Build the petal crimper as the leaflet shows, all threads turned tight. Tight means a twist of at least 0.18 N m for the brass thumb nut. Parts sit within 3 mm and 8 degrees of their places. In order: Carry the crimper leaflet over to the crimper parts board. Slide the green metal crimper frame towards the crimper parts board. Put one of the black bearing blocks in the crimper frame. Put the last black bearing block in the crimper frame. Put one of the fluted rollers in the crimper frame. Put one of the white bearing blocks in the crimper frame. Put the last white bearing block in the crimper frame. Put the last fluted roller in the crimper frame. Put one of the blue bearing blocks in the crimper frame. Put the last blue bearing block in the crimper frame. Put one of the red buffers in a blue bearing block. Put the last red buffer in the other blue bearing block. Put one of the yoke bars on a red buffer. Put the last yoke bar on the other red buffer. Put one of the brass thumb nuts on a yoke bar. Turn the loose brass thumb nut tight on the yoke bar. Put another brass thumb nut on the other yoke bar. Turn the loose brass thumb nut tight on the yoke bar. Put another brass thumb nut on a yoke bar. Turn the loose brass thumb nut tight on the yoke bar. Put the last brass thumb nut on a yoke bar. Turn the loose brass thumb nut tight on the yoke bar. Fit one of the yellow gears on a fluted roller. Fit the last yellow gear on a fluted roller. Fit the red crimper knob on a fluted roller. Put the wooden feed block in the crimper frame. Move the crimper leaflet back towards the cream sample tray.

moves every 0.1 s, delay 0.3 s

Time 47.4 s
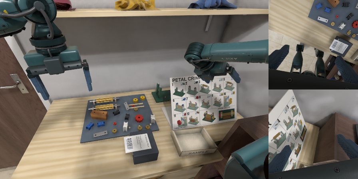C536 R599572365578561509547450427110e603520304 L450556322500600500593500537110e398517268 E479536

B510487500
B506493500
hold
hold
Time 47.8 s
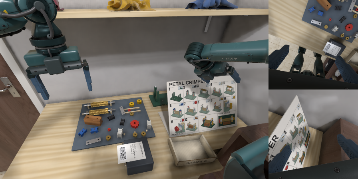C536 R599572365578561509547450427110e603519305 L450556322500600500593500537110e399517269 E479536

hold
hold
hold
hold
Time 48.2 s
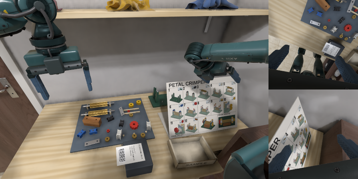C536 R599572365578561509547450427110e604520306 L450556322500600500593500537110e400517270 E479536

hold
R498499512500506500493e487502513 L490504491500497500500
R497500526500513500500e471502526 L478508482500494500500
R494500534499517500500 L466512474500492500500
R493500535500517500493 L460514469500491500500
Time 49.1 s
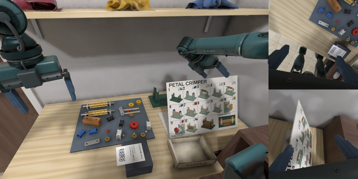C536 R597572378579561491529450419096e588521318 L438561312500600500588500547110e387521259 E479536

R500525503 L454516461500488500500
R500523501500499500493 L454516461500489500500
R500521500500499500500 L456516464499489500500
R500519500500500500493 L459515466499489500500
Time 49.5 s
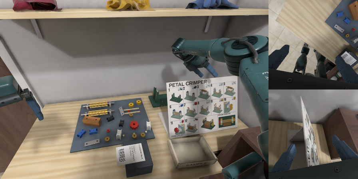C536 R596578386576561479517450415082e573529326 L419568296500600500579500561110e373526238 E479536

R501513500 L467512472499491500500
R501505500500500500493 L476508480500494501500
L486504489500497501500
R500500500500500500493
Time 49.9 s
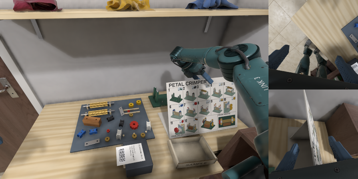C536 R596587386576561479517450415068e572534327 L400574280501600500568500574110e368534214 E479536

hold
R500500500500500500493
hold
R500499500500500500493
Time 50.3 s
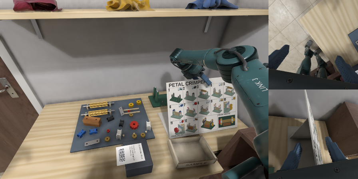C536 R596589387576561479517450415054e571535328 L393577274500600500563500578110e367537205 E479536

R500493501
R500485501500500500493
R500481501
R500482501500500500493
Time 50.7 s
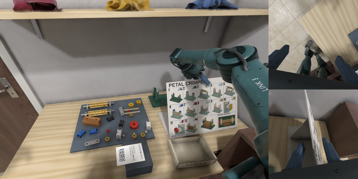C536 R596589386576561479517450415039e571535328 L393577274500600500563500578110e367537206 E479536

R500482502
R500482502500500500493
R500483501
R500485500500500500493
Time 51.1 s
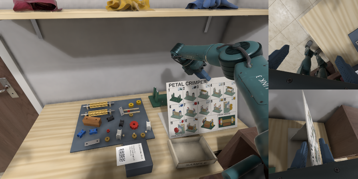C536 R596582387576561479517450415025e572531327 L393577275500600500563500578110e367537206 E479536

R500492500
R500498500500500500496
R500500500
R500500500500500500497
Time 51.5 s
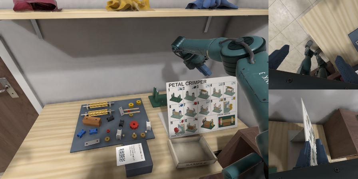C536 R596574388576561479517450415011e571528327 L393577275500600500563500577110e367537206 E479536

R500500500500500500540
R500500500500500500540
R500500500500500500540
R500500500500500500539
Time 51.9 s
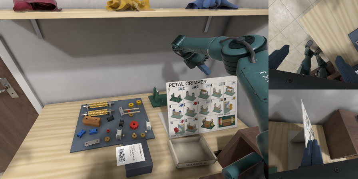C536 R596574388576561479517450415000e571528327 L393577275500600500563500577110e367537206 E479536

hold
hold
hold
hold
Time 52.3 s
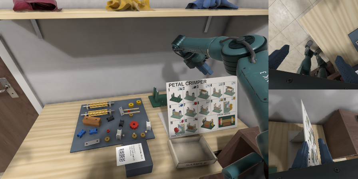C536 R596574388576561479517450415029e571528327 L393577275500600500563500577110e367537206 E479536

R500502500
R500509500
R500516499
R501520499
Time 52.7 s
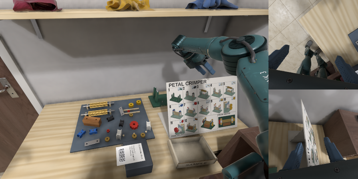C536 R596574388576561479517450415050e571528327 L393577275500600500563500577110e367537206 E479536

R501521498501500500493
R500518499
R500516499
R500514500500500500493
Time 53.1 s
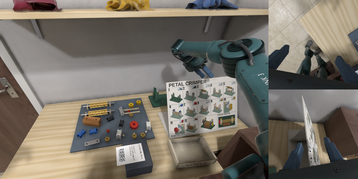C536 R596580387576561479517450415050e572531327 L393577275500600500563500577110e367537206 E479536

R500512500
R499507500500500500494
hold
R500500500
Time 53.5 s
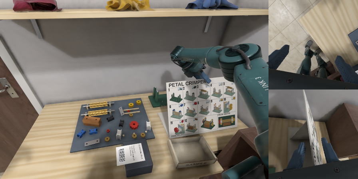C536 R596586387576561480517451415039e572534327 L393577275500600500563500577110e367537206 E479536

R500500500500500500493
hold
R500500500500500500493
hold
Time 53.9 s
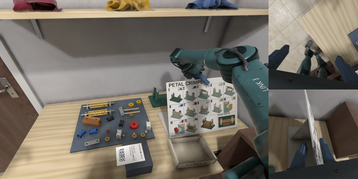C536 R596589387576561480517451415030e572535328 L393577275500600500563500578110e367537206 E479536

R500500500500500500494
hold
R500500500500500500497
hold
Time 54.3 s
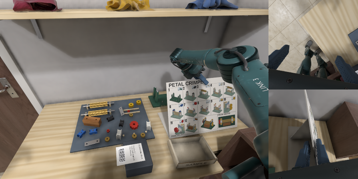C536 R596589387576561480517451415016e572535328 L393577275500600500563500577110e367537206 E479536

R500501501500499500497
hold
hold
R501501501501500501504 L500500500
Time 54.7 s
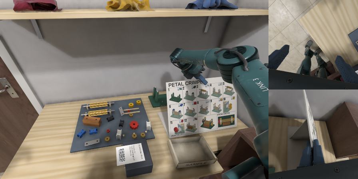C536 R596588387576561480517451415004e572535328 L393577275500600500563500577110e367537206 E479536

hold
hold
hold
hold
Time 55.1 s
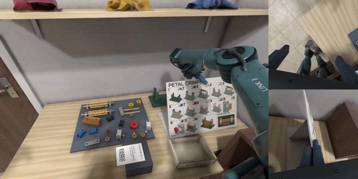C536 R596588387577561479517450415003e571535328 L393577275500600500563500577110e367537206 E479536

R501493501
R501486501
R500480500
R499479500
R499479501
R499480501
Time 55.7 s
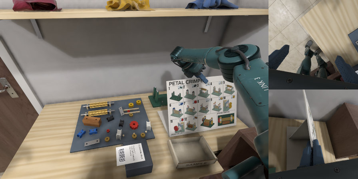C536 R596586387576562480518451415003e572533327 L393577274500600500563500578110e367537205 E479536

R499481500
R500483500
R500490500
hold
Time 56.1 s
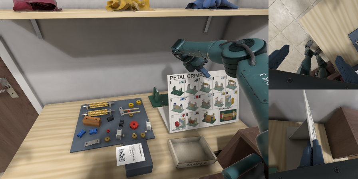C536 R596578387576562480518451415003e572529327 L393577274500600500563500578110e367537205 E479536

hold
R500499499499500500500
R500499499
hold
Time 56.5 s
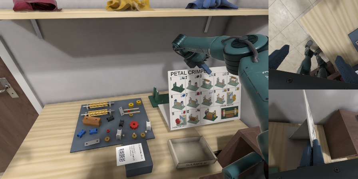C536 R596573388576562480517451415003e572528326 L393577275500600500563500577110e367537206 E479536

R499499499499499499500
R495497495499492499500
R491494490500485500500
R489492486500482501500 L500500499
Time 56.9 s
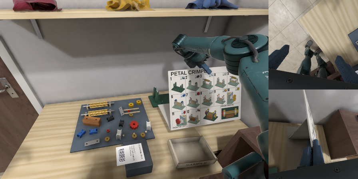C536 R596573387576562480518451415003e572528326 L393577275500600500563500577110e367537206 E479536

R488492486499482500500
R487493487498483499500
R486493487499483500500
R486493487499482500500
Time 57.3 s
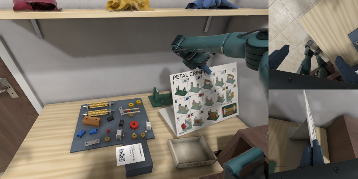C536 R593571384579561495533451419003e583522321 L393577275500600500563500577110e367537206 E479536

R486493487499482500500
R485493488499482499500
R483493489499483499500
R480493487499488500500
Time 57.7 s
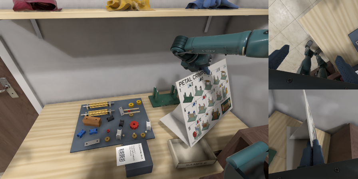C536 R587569378578561517554450432003e593518314 L393577274500600500563500577110e367537206 E479536

R476493484499494500500
R470492481500497499500e489489504
R464491480e482486508
R461490480500499500500e477486510
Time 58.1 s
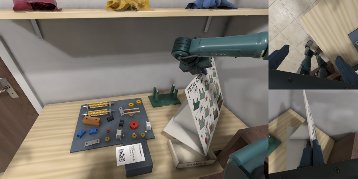C536 R580566373571561534568450447003e599517309 L393577275500600500563500578110e367537206 E479536

R461492480499499500500
R461492480500498499500
R460492481500498499500e470483508
R460491481e466476504
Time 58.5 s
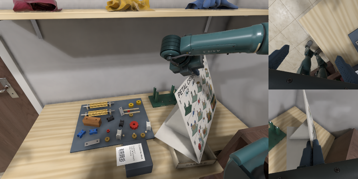C536 R565562365570561536570450449003e592513312 L393577275500600500563500577110e367537206 E479536

R462491481500499500500e464472500
R469493484e469478498
R478495488500499499500e476484497
R489497494e487491498
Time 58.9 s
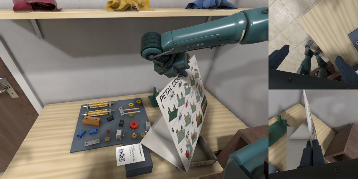C536 R548559356570561538571450450003e580505315 L393577274500600500563500577110e367537206 E479536

R496498498
hold
hold
hold
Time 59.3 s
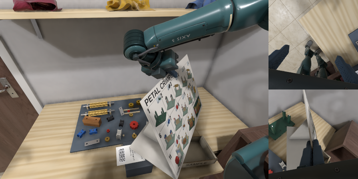C536 R539557351569561538571450451003e569498314 L393577274500600500563500577110e367536206 E479536

B500500506
B500501516
R500499500500499499500 B499501528
B499501539
B499502550
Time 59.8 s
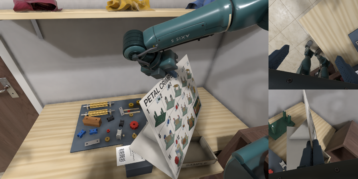C536 R538557351569561538571450451003e569498314 L393577274500600500563500577110e367537205 E479536

B499502559
B499502566
B499502571
B499503575
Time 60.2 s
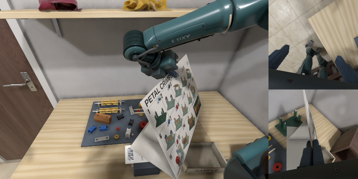C536 R538557351569560539571449452003e567498316 L393577274500600500563500578110e368537203 E479536

B499503578
B498502578
B498502577
B499502574
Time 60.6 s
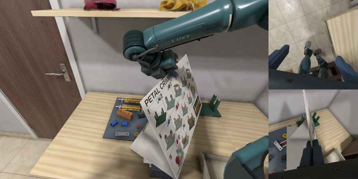C536 R538557351569561539571449452003e569498314 L393577274500600500563500578110e367537205 E479536

B499503570
B499502564
B499502556
B499501546
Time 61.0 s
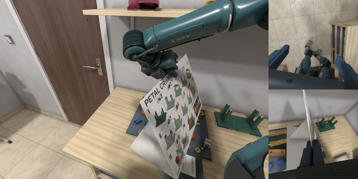C536 R538557351569561539571449452003e569498315 L393577275500600500563500577110e367537206 E479536

B499501536
B500501525
B500501513
hold
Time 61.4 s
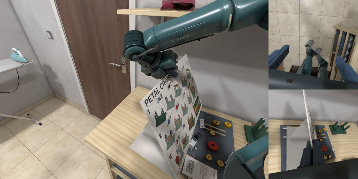C536 R538557351569560539571449452003e569498314 L393577275500600500563500577110e367537206 E479536

hold
hold
hold
hold
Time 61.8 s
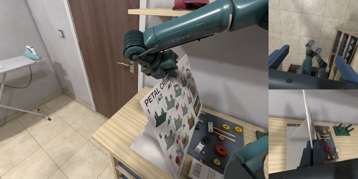C536 R538557351569560539571449452003e570498314 L393577275500600500563500577110e368537205 E479536

R489501508
R477502517
R467504525
R462505528
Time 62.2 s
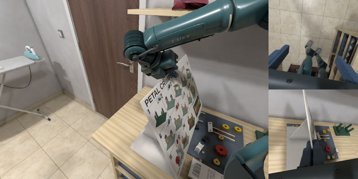C536 R538557351569561539571449452003e569498314 L393577275500600500563500578110e367537206 E479536

R461505529
R461504529
R461504530
R460505530
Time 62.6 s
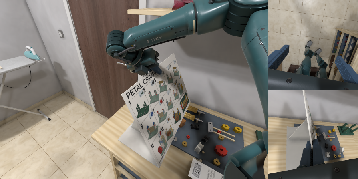C536 R526559361570561539571449451003e556501319 L393577274500600500563500577110e367537205 E479536

R461506530500499500500
R462508529
R468514524
R476521519
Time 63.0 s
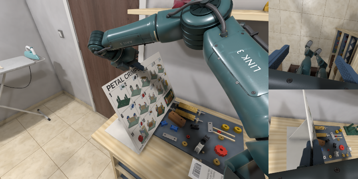C536 R507561375570561539571449451003e536508321 L393577274500600500563500577110e367537206 E479536

R486527512
R494531506
R498532502
R500530500
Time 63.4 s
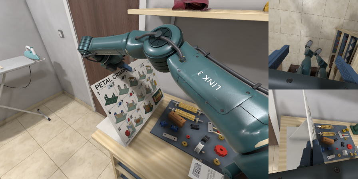C536 R495567384569561539571449452003e518522320 L393577275500600500563500577110e368537206 E479536

R501524500
R501517500
R500512499
R499510499
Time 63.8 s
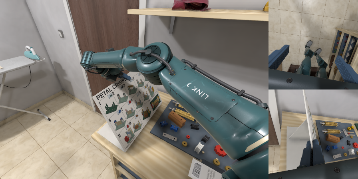C536 R493581386569561540572450452003e514531320 L393577274500600500563500577110e367537206 E479536

R500505500
hold
R500499499
hold
